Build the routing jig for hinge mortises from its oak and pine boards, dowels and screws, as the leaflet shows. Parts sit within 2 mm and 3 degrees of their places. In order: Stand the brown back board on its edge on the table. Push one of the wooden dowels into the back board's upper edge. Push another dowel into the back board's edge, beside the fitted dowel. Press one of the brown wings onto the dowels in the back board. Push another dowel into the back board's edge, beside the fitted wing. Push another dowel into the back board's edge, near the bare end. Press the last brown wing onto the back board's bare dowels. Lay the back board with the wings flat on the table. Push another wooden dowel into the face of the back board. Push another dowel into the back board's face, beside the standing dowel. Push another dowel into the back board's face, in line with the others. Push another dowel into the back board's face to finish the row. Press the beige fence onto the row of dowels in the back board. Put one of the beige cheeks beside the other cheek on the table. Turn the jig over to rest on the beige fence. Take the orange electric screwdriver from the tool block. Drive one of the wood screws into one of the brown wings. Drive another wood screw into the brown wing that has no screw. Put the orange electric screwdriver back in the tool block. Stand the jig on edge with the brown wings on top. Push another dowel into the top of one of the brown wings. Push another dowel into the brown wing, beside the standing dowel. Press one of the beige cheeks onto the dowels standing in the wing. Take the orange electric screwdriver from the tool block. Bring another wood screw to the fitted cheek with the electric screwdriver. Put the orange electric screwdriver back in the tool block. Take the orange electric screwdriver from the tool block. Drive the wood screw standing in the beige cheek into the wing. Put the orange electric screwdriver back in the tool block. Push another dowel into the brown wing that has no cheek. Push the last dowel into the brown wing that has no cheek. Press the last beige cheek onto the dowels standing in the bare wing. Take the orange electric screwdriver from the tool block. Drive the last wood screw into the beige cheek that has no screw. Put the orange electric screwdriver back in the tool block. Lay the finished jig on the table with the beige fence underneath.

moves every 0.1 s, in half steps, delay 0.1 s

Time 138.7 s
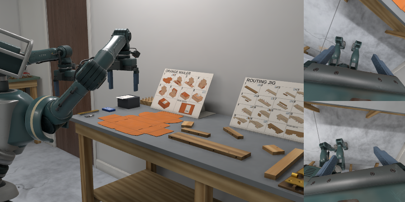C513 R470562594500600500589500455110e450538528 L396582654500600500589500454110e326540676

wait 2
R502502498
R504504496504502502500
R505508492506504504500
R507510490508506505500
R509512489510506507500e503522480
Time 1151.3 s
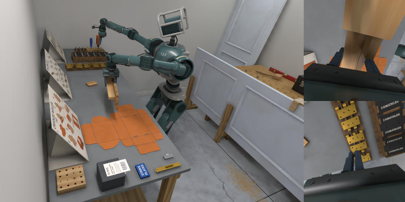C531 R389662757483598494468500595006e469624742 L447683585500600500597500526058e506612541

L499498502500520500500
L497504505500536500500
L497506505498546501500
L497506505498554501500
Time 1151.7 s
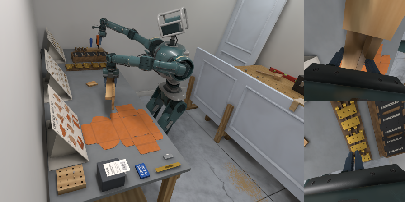C531 R389662757483598494468500595006e469624742 L447684586500600501599500511058e505613541

L497506505500556500500
L497508505500558500500
L497508505498556501500
L498508507498556501500
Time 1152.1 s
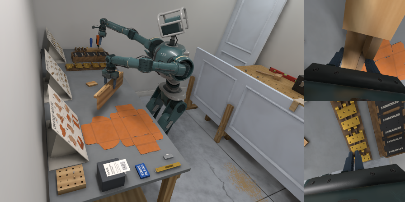C531 R389662757483598494468500595006e469624742 L446687587500600501595501470058e504616541

L498508507498558501500
L497508505498558501500
L495508505498556501500
L496508507500558500500
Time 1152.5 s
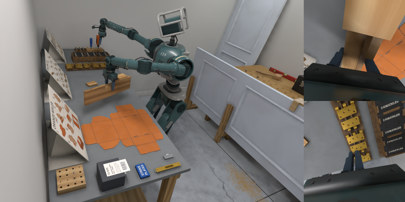C531 R389662757483598494468500595006e469624742 L445689588499600501577501436058e503619542

L496508507500558500500
L497508505498558501500
L497508505498558501500
L497508505498558501500
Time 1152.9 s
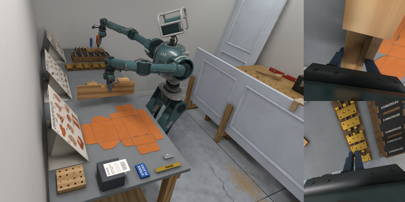C531 R389662757483598494468500595006e469624742 L444692589500600501538501408058e502622543

L495508505499556502500
L498508507499558502500
L498508507499558502500
L495508505498558501500
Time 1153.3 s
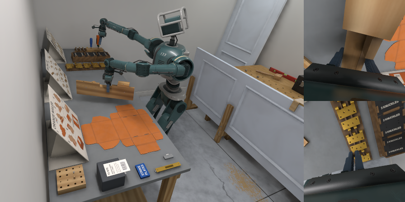C531 R389662757483598494468500595006e469624742 L443695590500600501495501400058e501625544

L495506505500558500500
L497506505500556500500
L497508505499556502500
L497508505499558502500
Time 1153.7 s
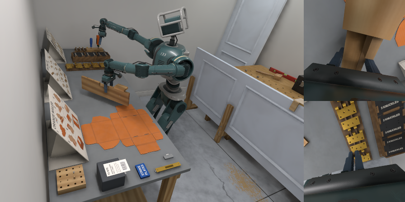C531 R389662757483598494468500595006e469624742 L443697592501600501453501412058e500627546

L497508505501558502500
L497510505501558502500
L497510505499556502500
L499508504499556502500
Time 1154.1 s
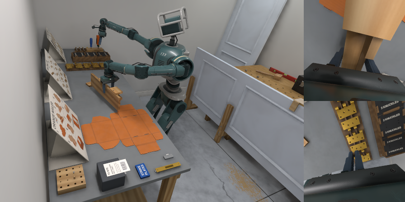C531 R389662757483598494468500595006e469624742 L442700593500600501420501440058e500629547

L499508502501558502500e497500503
L499510502500558500500
L499510502500558500500
L499510502501556502500
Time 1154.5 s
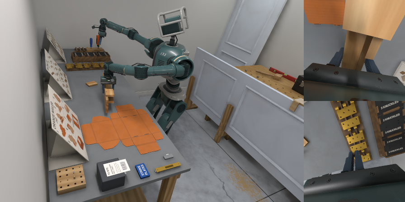C531 R389662757483598494468500595006e470623743 L442703593500600501402500479058e499631548

L498508501501558502500
L498508501499556502500
L501510502499556502500
L501508502501548502500
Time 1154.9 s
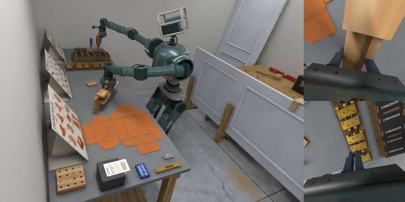C531 R389662757483598494468500595006e470623743 L441706593500600500403500522058e499633548

L500506500500538500500
L500514500500524500500
L501528502500512500500
L500524500
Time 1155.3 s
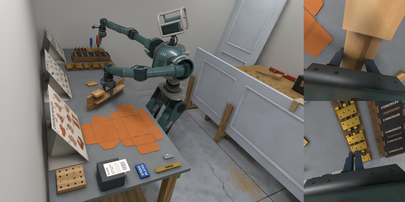C531 R389662757483598494468500595006e470623743 L441708594500600500413500549058e499635549

L500508500
hold
hold
hold
L500504500502500499510
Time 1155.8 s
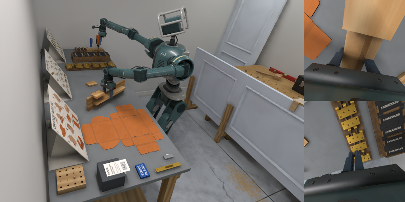C531 R389662757483598494468500595006e470623743 L441711594500600500414500551058e499636550

L500502500502500499504
L500500500
L499496496
L488498476
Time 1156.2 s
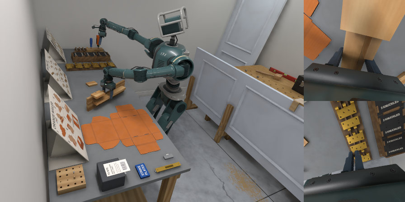C531 R389662757483598494468500595006e470623743 L441712594500600501414500551062e499636549

L476500457498500501500
L473502451
L475502459
L485500475
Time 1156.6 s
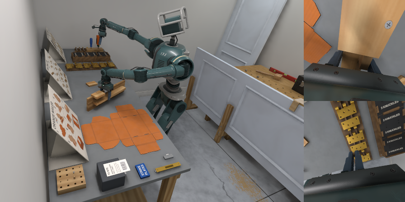C531 R389662757483598494468500595006e470623743 L438711588500600500414500551062e499637549

L494500491500500500460
L498500499500500500460
L498500499500500500460
L499500498500500500460
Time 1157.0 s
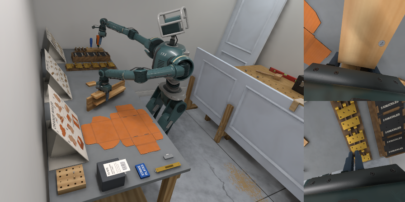C531 R389662757483598494468500595006e470623743 L435712583500600500414500551058e499637549

L499500498500500500460
L499500498500500500460
hold
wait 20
R503486495502488499500
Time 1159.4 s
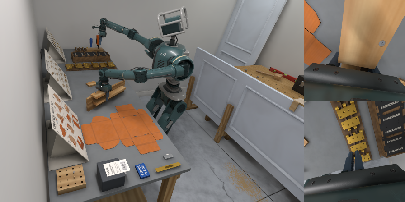C531 R389662757483598494468500595006e470623743 L435712583500600500414500551058e499637549

R506468490504476501500
R508450483509462502500
R514440476511450501500
R522432459513436501500
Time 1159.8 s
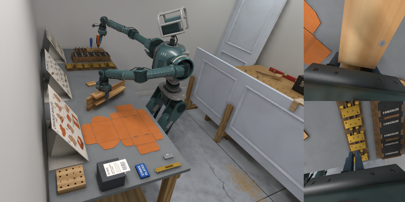C531 R390656755483598495454497588006e470622743 L435712583500600500414500551058e499637549

R530436442515428500500
R542452423516420500500
R551470410516414500500
R554488405516414498500
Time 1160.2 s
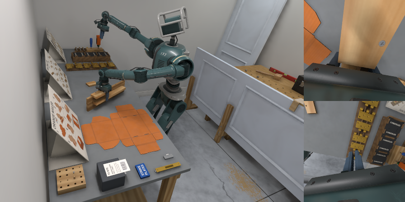C531 R397643744484599498416488553006e473621745 L435712583500600500414500551058e499637549

R555496401515414496500
R554502399515414496500
R554502399514414496500
R557502400514414496500
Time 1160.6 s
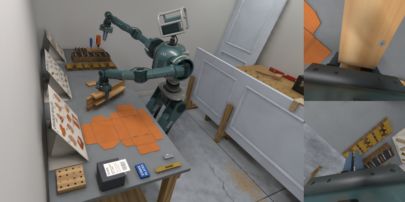C531 R408641724485599501401485492006e477623749 L435712583500600500414500551058e499637549

R556502399515412494500
R556502397515412494500
R554502399515414494500e478482481
R554502399513414493500
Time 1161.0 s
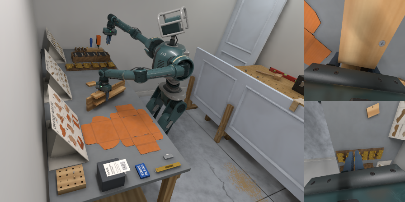C531 R420641703486599503426492433006e475623747 L435712583500600500414500551058e499637549

R554500399513414493500
R556502399513414493500
R556502399513414493500
R554502399514414490500e457466447
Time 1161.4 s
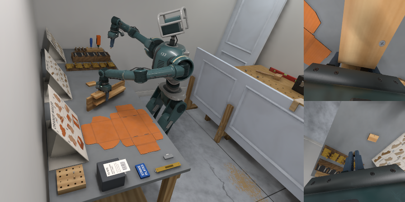C531 R432641682487599505479503402006e469618741 L435712583500600500414500551058e499637549

R554500399514414490500e462450440
R554500399512414491500e469440436
R555506401512414491500e467452428
R552524406512414491500e463472421
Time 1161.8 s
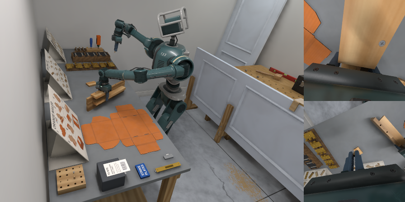C531 R444642662489599508541512410006e461609728 L435712583500600500414500551058e499637549

R548544413512414489500
R540568430512414489500
R531588444512416489500
R522602459509416487500
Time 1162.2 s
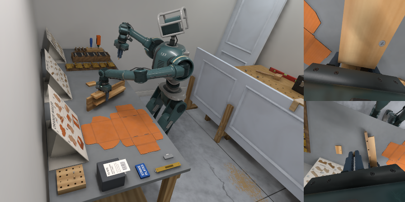C531 R454650644490599511588514454006e453606712 L435712583500600500414500551058e499637549

R518604466509416487500e477542460
R516598475510422489500e481542466
R511588480508430490500e485544473
R507576488508442490500e489538480
